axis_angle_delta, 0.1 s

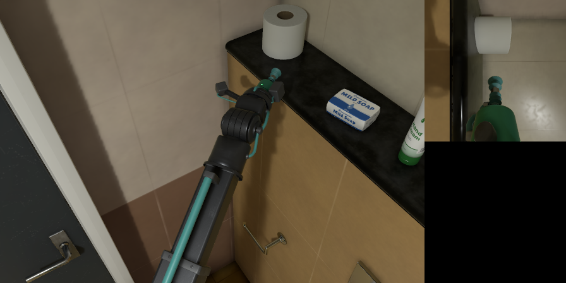R 644 -717 1431, 61 -79 0, 18 15 97, 40. Camera 25 -311 1996, 64 -24 -73, -41 -91 -6

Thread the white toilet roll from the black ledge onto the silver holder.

position: 1.8 -0.4 0.0; rotation: 1.00 -0.06 -0.04 0.1
